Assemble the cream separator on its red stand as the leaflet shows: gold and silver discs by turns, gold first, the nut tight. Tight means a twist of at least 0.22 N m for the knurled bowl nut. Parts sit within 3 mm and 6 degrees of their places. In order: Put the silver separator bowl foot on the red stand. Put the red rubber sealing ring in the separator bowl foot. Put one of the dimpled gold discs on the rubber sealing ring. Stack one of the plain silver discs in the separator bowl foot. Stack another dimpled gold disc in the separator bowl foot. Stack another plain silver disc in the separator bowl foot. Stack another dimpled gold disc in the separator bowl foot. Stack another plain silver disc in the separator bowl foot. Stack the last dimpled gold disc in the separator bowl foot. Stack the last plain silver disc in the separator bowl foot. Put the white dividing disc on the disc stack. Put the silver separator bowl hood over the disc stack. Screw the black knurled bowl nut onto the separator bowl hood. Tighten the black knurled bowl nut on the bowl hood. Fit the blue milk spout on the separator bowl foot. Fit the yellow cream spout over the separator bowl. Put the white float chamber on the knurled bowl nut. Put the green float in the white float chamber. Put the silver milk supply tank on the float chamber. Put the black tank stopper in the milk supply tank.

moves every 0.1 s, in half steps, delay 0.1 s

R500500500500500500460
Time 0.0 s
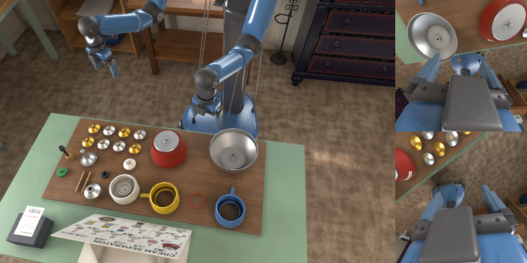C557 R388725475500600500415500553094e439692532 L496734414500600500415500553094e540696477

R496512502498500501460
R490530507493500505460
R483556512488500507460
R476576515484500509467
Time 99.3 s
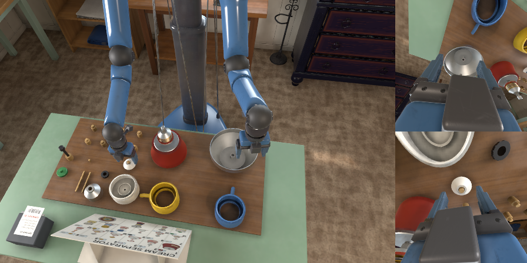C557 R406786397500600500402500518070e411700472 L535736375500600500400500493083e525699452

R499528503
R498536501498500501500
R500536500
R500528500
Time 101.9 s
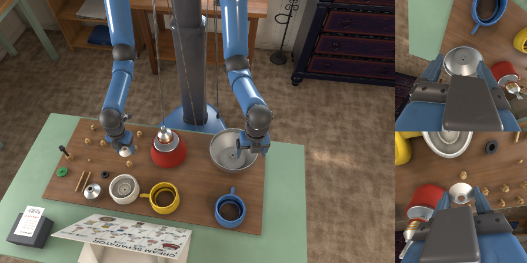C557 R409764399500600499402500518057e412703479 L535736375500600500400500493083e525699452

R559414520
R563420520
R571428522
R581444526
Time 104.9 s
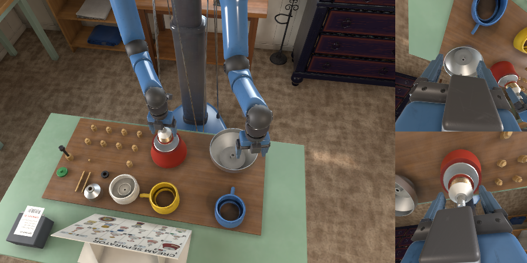C557 R450756414500600500402500518082e423706489 L535736375500600500400500493083e525699452

R497486499
R497464497
R480448485496498500500
R453442464490494502500
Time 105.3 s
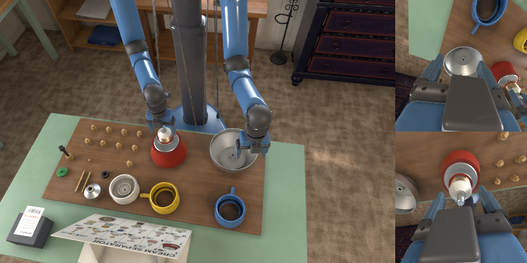C557 R449751413500600499401500517082e423706488 L535736375500600500400500493083e525699452

R431450447486492504500
R419464439482492504500
R414476437481492502500
R413482436479492503500
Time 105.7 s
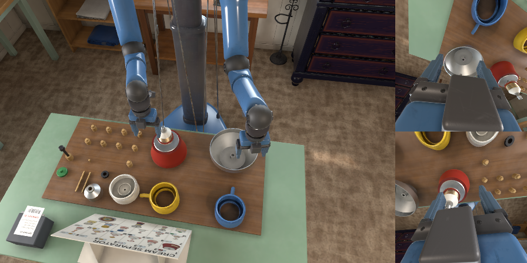C557 R434742401499599487401500511082e420705485 L535736375500600500400500493083e525699452

R411490436479492503500
R410500439479492503500
R411510441479492503500
R411520441479492503500
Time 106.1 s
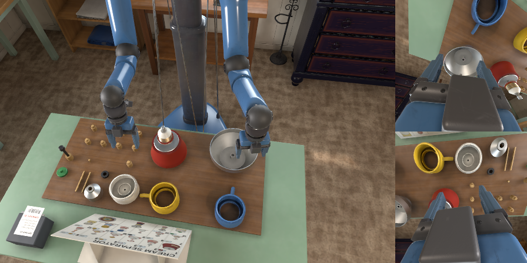C557 R414740387499596472400501505082e414704481 L535736375500600500400500493083e525699452

R410528443479492503500
R411532445480492500500
R413532446480492500500
R413532446480492500500
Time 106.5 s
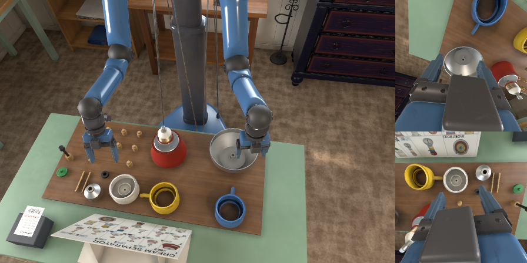C557 R394746374501591459400500498082e408702478 L535736375500600500400500493083e525699452

R416532447480492500500
R421528449480494500500
R437522460485496500500
R460512474489496500500
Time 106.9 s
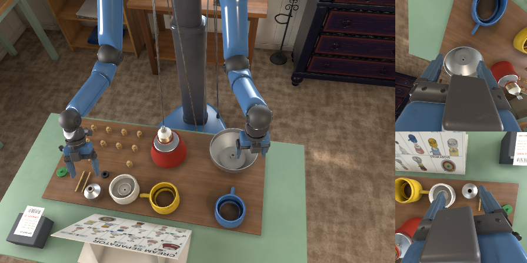C557 R376753363504584447400500493082e400698471 L535736375500600500400500493083e525699452

R481506486
R494502496
hold
hold
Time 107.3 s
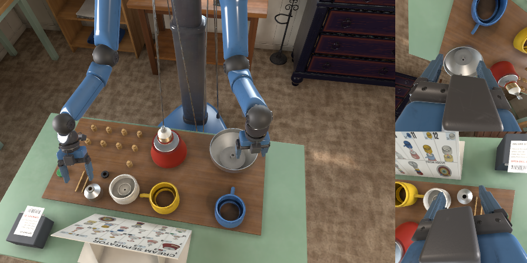C557 R372754360505583444400500491082e396696468 L535736375500600500400500493083e525699452

hold
R500500500
L500500500
R500508500e500508500 L500508500e500508500
R500522500e500524500 L500522500e500524500
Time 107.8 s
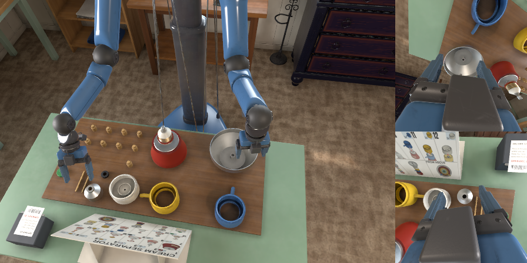C557 R372755360505583444400500491082e396696468 L535737375500600500400500493083e525699452

R501536502e500538500 L500536500e498538501
R500546500e500542500 L500548500e499542503
R500554500e499540498 L500554500e500544504
R500546500e500540500 L500546500e499542503
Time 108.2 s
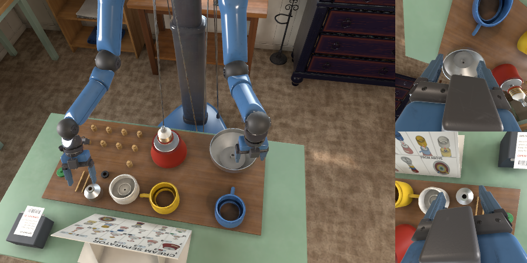C557 R372764360505583444400500491082e396703468 L535746375500600500400500493083e525706452

R500538500e500540500 L500538500e500540500
R500538500e500540500 L501536502e500540500
R500540500e500540500 L501538502e500542500
R501540502e501542502 L500540500e500542500
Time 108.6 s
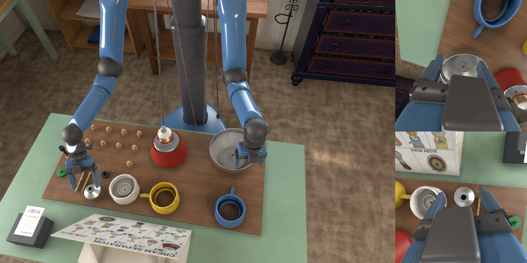C557 R372773360505583444400500491082e396712467 L535755375500600500400500493083e525715452

R501532502e501542502 L500534500e499540498
R500520500e501536502 L500520500e499532498
hold
hold
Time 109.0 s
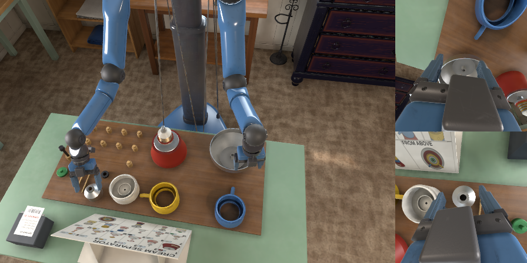C557 R372780360505583444400500491082e396721468 L535762375500600500400500493083e525724452

hold
hold
hold
R498518501499500498500
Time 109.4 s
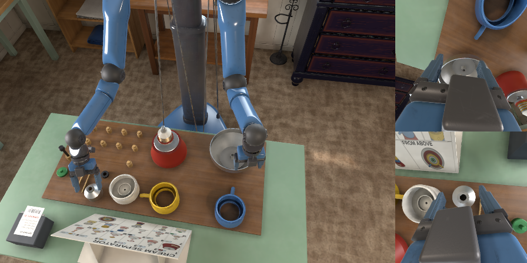C557 R372779360505583444400500491082e396721468 L535761375500600500400500493083e525724452

R496538502
R498552501
R500556500
R500542500
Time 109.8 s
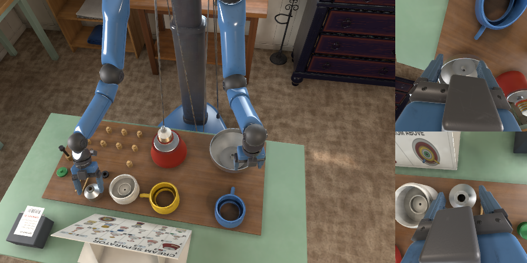C557 R371789360505582444400501491082e396720466 L535761375500600500400500493083e525724452

R499526503
hold
hold
R500498500
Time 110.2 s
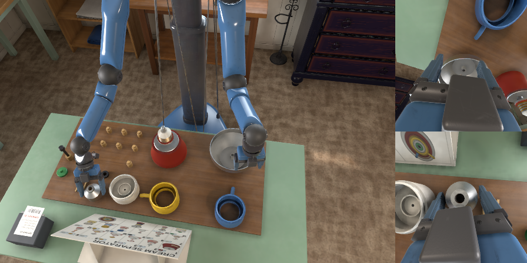C557 R371793360505582443400500491082e395718464 L535762375500600500400500493083e525724452

hold
R500500500500500500460
R500500500500500500460
R500500500500500500460
hold
R500498500500500500460
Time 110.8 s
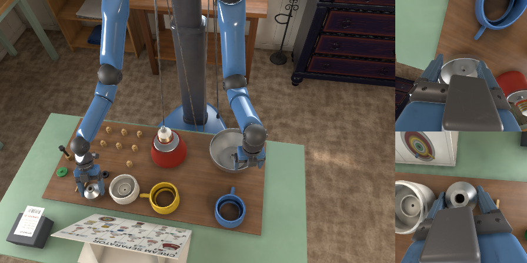C557 R371794360505582444400500491069e395718464 L535762375500600500400500493083e525724452

R500498500500500500490
R500496500500500500490
R503478501500500500490
R506454504
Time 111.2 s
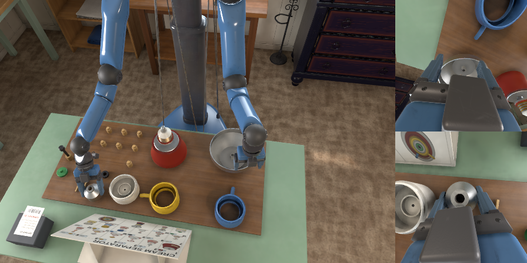C557 R371793360505583444400501491069e395718464 L535762375500600500400500493083e525724452

R516432512500502500500
R531418521
R547420532500504500500
R559428540500506500500
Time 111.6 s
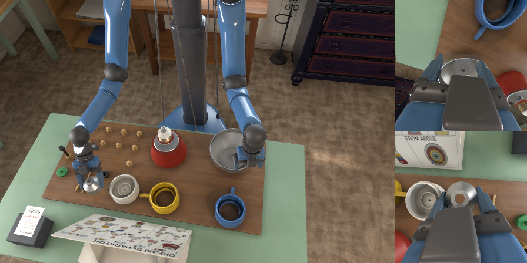C557 R376777364504582444400500493069e399723471 L535762375500600500400500493083e525724452

R564434542500506500500
R567436543500506500500
R567438543499506498500
R567440543499506498500
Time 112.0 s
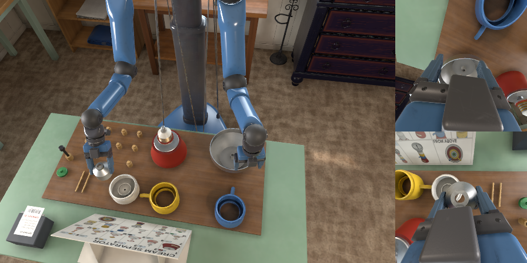C557 R390763373501582443400500498069e406729482 L535762375500600500400500493083e525724452

R569442544500506500500
R570444546500506500500
R573446547502506499500
R575448546502506499500
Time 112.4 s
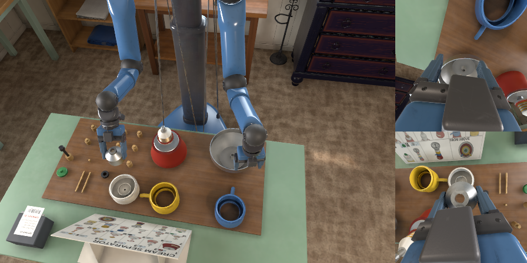C557 R405750383498582443400500503069e411732490 L535762375500600500400500493083e525724452

R575452546500506500500
R577454547500506500500
R580460548500506500500
R581468550500508500500
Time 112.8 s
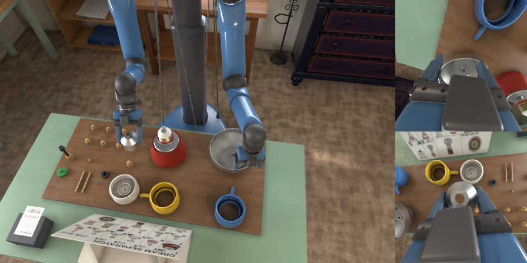C557 R422739394495582443400500508069e416733494 L535762375500600500400500493083e525724452

R584478553502508499500
R586488552502506499500
R580502548499506498500
R569512544499506498500
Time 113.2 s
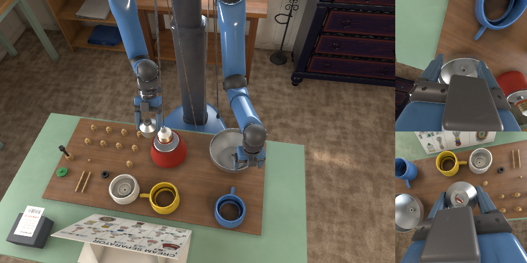C557 R440735405492582444401500514069e420734498 L535762375500600500400500493083e525724452

R549512531500504500500
R527510517
R511506506502500499500
R503502501
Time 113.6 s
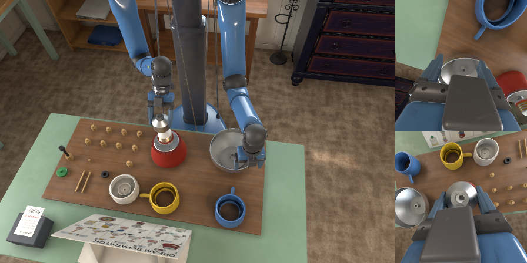C557 R449738411490582444401500517069e421734501 L535762375500600500400500493083e525724452

hold
hold
R503520501
R503542501
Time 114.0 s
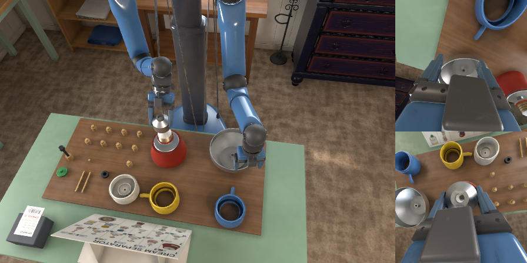C557 R450738411491582444401500517069e421734501 L535762375500600500400500493083e525724452

R501560502
R501568502
R501558502
R501544502
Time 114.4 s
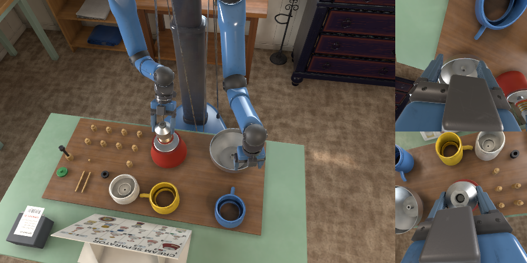C557 R450752411490583444401500517069e418735507 L535762375500600500400500493083e525724452

R501532502
R501522502
R500510500
hold
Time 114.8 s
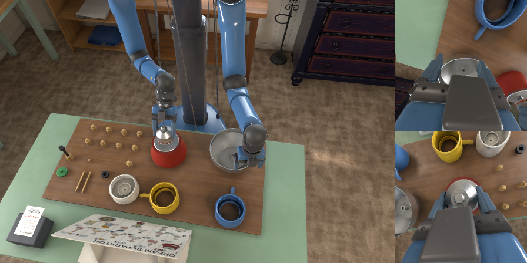C557 R450759411491582444401500517069e416735509 L535762375500600500400500493083e525724452

hold
R500500500500500500514
hold
hold
hold
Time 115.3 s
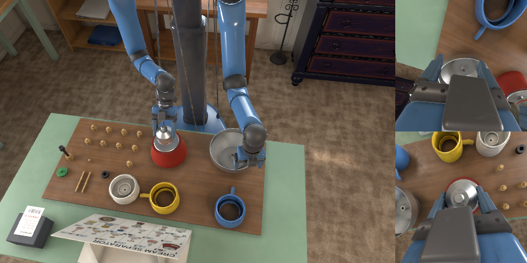C557 R450759411491582444401500517083e416735509 L535762375500600500400500493083e525724452

R500488500
R500468500
R496442495
R492422486503496501500
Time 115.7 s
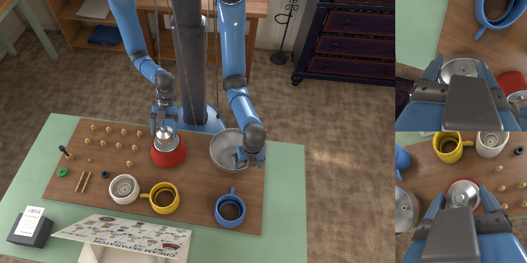C557 R450755411491582444401500517083e417735508 L535762375500600500400500493083e525724452

R479424477508488499500
R456448469513478499500
R440478467515472500500
R433502471517472499500
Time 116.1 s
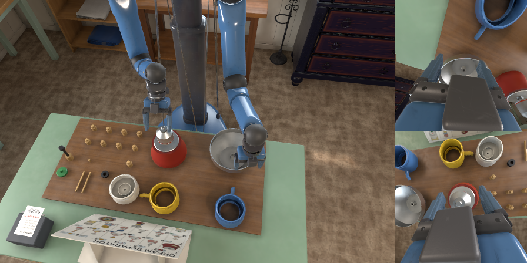C557 R445741407496585448400500507083e420734499 L535762375500600500400500493083e525724452

R430520476518472501500
R430530480517470504500
R428540481517470504500
R428546481517470504500
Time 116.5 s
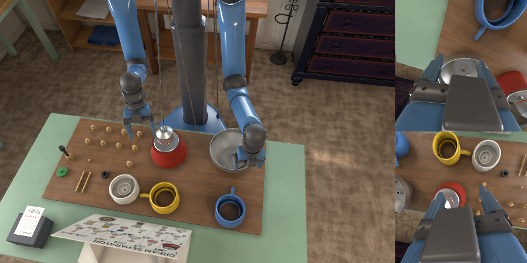C557 R429744401507592460401500484083e416732492 L535762375500600500400500493083e525724452

R428552481516470506500
R428556479516472506500
R428560479516472506500
R428564481515472509500
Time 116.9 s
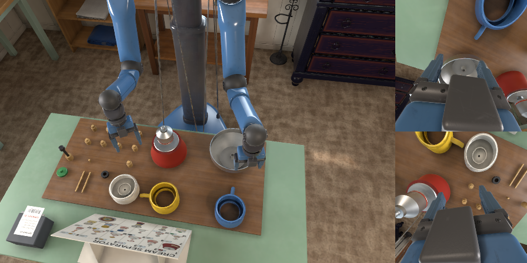C557 R413756396511596475408501462083e412730485 L535762375500600500400500493083e525724452

R430568480513472510500
R430570480513472510500
R432570480511472510500
R432570480511474510500
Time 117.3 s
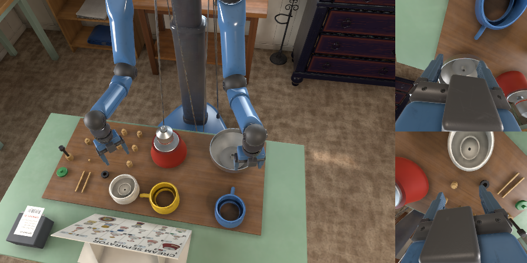C557 R397771392510599488418501442083e406727476 L535762375500600500400500493083e525724452

R435570481510476513500
R441566480507476512500
R453552483507480510500
R469532489503488507500
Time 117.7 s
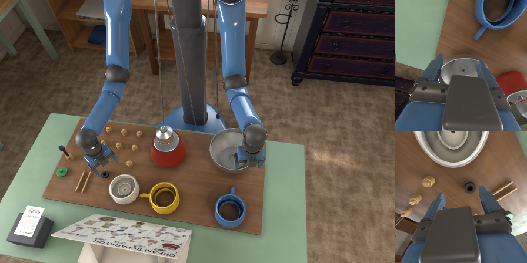C557 R383787387504600498431501427083e401720465 L535762375500600500400500493083e525724452

R484516494502494504500
hold
R500500500
hold
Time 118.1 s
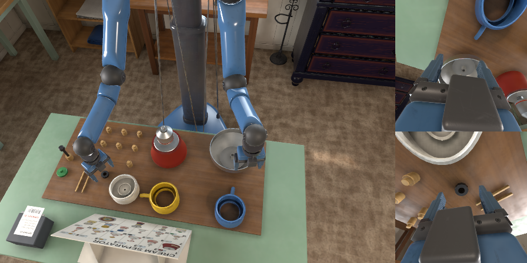C557 R379792386501600501436501423083e399717461 L535762375500600500400500493083e525724452

hold
R500516500498500501463
R498532501
R498528501
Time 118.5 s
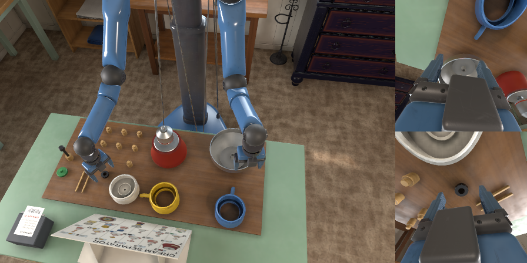C557 R379795386501600500436500423083e399716460 L535762375500600500400500493083e525724452

R500518500
R501510502
hold
hold
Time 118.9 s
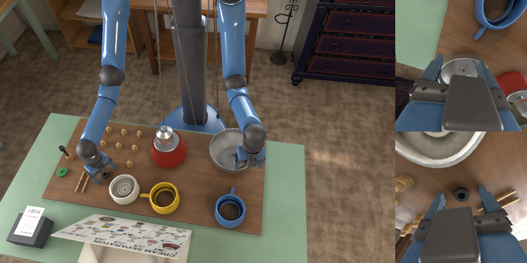C557 R378798386501600500436500423082e398716460 L535762375500600500400500493083e525724452

hold
R500500500
hold
hold
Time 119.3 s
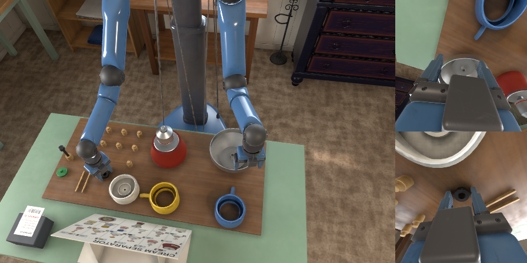C557 R378798386500600500436500423046e398716460 L535762375500600500400500493083e525724452

hold
R500500500500500500460
R500500500500500500460
R501498502500500500460
R501498502500500500460
R500500500
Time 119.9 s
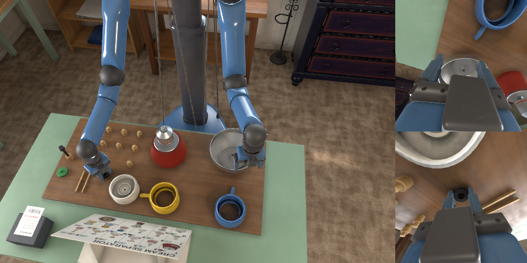C557 R378798386500600500436500423033e398716460 L535762375500600500400500493083e525724452

hold
hold
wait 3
R501496502 L500496500
R501486502e499484498 L500486500e498486501
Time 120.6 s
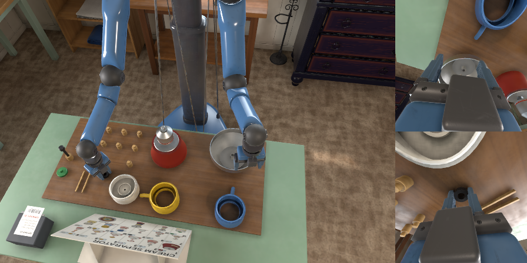C557 R378798386500600500436500423032e398716459 L535762375500600500400500493083e525724452

R500472500e498466496 L500470500e499470503
R499458498e498458496 L501458502e498460501
R501448502e501462502 L499450503e499460498
R501446502e502462504 L501448502e499458498
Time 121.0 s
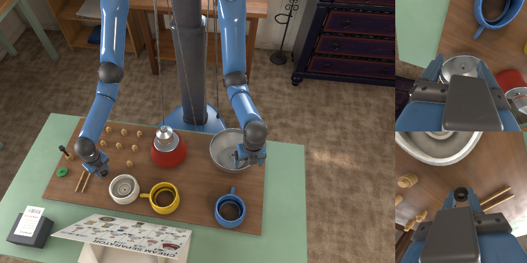C557 R378793385501600500436500423032e398710459 L535756375500600500400500493083e525718452

R501456502e500458500 L500454500e500458500
R500458500e499456498 L500458500e500458500
R500456500e499458498 L500458500e500458500
R500456500e499458498 L500458500e500458500
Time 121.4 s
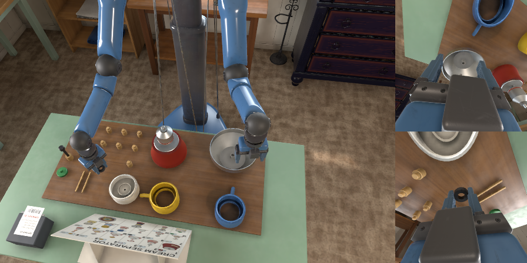C557 R379782386500600500436500423032e399701460 L535745375500600500400500493083e525709451

R500460500e499456498 L500458500e500460500
R500460500e499458498 L500460500e500460500
R499460503e499458498 L501462502e499460503
R499470503e498454495 L501470502e500460504
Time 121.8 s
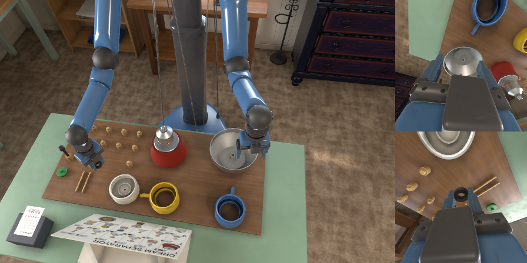C557 R379772386500600500436500423032e399692460 L535735375500600500400500493083e525699451

R500486500e499470494 L500484500e499476503
hold
hold
hold
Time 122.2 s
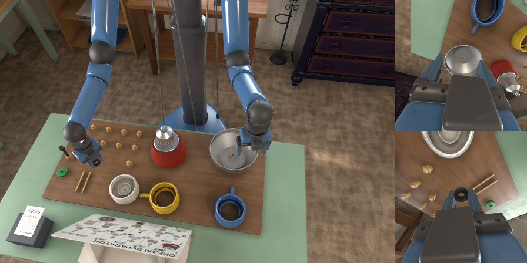C557 R378769386500600500436500423032e398685459 L535732375500600500400500493083e525694452

hold
R501494502
R503474503500496500500
R511456504500490500500
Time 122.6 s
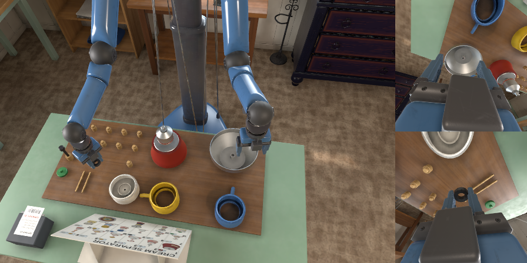C557 R379767386501600500436500423032e399686461 L535732375500600500400500493083e525694452

R524452509500478500500
R535456515502468499500
R540460515502464499500
R540464515500464500500
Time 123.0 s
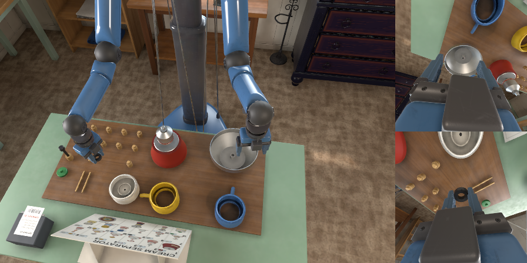C557 R383758388500600500449500414032e402690465 L535731375500600500400500493083e525694452

R538468516500464500500
R540470515500462500500
R540472515502462499500
R540474515502464499500
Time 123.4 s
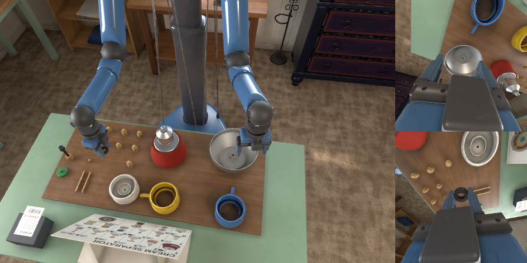C557 R392751391500600500475500403032e406694470 L535731375500600500400500493083e525694452

R540476515500464500500
R540478515500462500500
R538482516500464500500
R540482515500464500500
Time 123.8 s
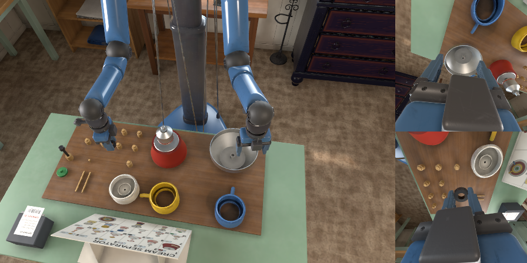C557 R401746395500600500504500400032e409696474 L535731375500600500400500493083e525694452

R540484515502464499500
R539486514500464500500
R540490515500462500500
R540492515500462500500
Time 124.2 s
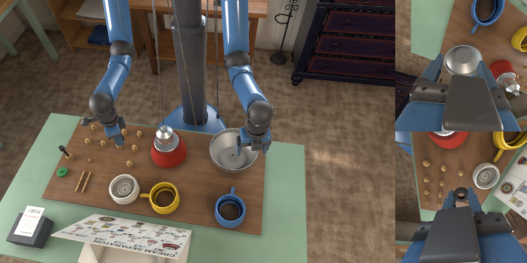C557 R410742398500600500531500405032e412697477 L535731375500600500400500493083e525694452

R540492515500464500500
R538494516500464500500
R537496514502464499500
R539496514502464499500
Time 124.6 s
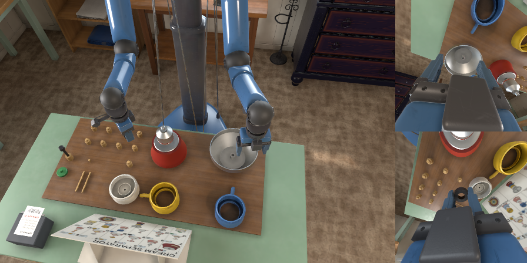C557 R418741401499600500557500418032e415698480 L535731375500600500400500493083e525694452

R540496515500464500500
R540498515499464498500
R540498515499464498500
R540498515500464500500
